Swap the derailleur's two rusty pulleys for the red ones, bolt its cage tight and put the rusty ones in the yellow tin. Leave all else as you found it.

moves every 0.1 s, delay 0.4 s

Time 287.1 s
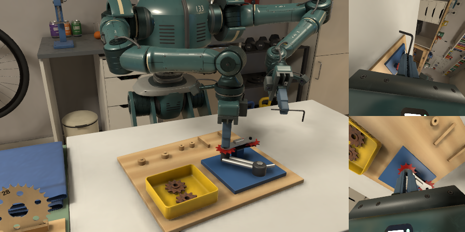C524 R531597420500600499515501599006e463546452 L577585446493548413497413452003e628527543

R500499500500441500500
R500500500500441500500
R500500499500441500500
R500500499500440500500
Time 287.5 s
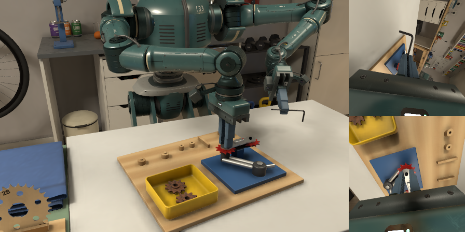C524 R531597420500600500439500579013e463545452 L577585446493548413497413452003e628527543

R500500500500441500500
R500500501500442500500
R500500500500440500500
R500500500500441500500
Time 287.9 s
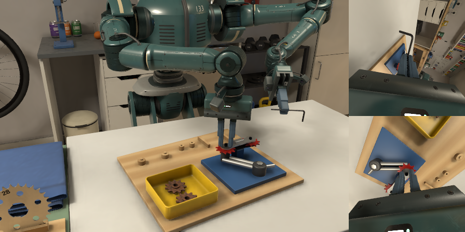C524 R531597420500600500400500501013e463543452 L577585446493548413497413452003e628527543

R500500500500441500500
R500500500500441500500
R500500500500441500500
R500500500500441500500
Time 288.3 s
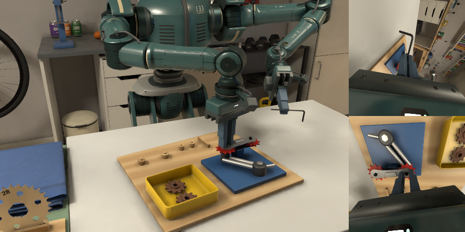C524 R531597420500600500437500423013e463542452 L577585446493548413497413452003e628527543

R500500500500441500500
R500500500500440500500
R500500500500440500500
R500500500500440500500
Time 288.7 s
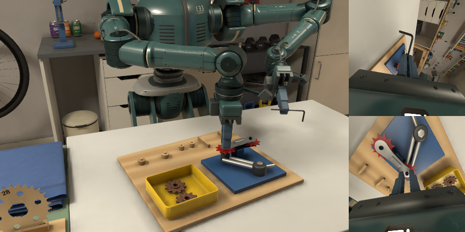C524 R531597420500600500521500402013e463541452 L577585446493548413497413452003e628527543

R500500500500441500500
R500500500500441500500
R500499500500441500500
R500500500500448500486
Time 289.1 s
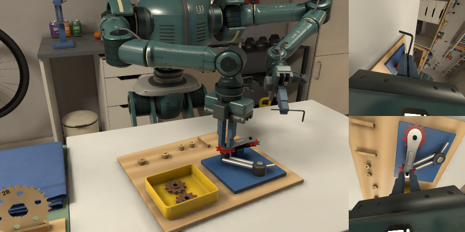C524 R531597420500600500590500456013e463541452 L577585446493548413497413452003e628527543

R500500500500490500500
R500500500500535500500
R500500500500556500500
R500500500500560500500
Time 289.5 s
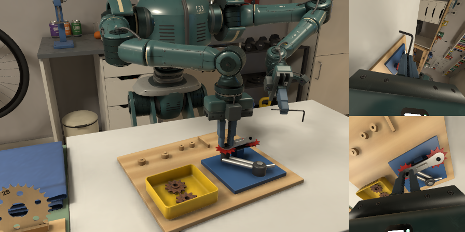C524 R531597420500600500593500538010e462540452 L577585446493548413497413452003e628527543

R499500500501560500500
R499500500500559500500
R499500500500559500500
R499500500500559500500
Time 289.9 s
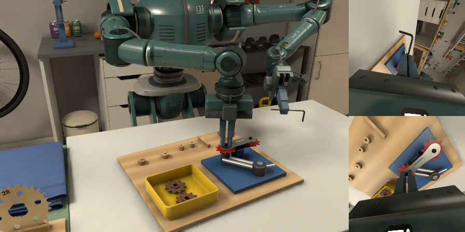C524 R531597420500600499596500471006e463541452 L577585446493548413497413452003e628527543

R499500500500560500500
R499500500500560500500
R498500500501560500500
R498500501501560500500
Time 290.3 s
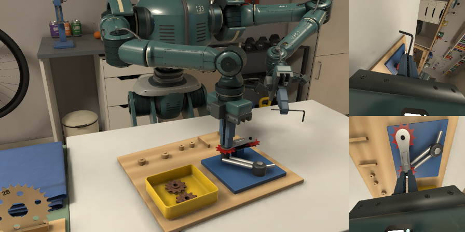C524 R531597420501600500538499407006e463541452 L577585446493549413497413452003e628527543

R499500501500559501500
R499500501500559501500
R499500501501559500500e499506501
R499500501501559500500
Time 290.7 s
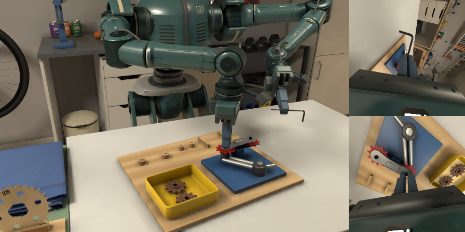C524 R531597420501600500450500413006e462542452 L577585446493549413497413452003e628527543

R499500501501560500500
R499500501500559500500
R499500501500559500500
R500500501501559500500
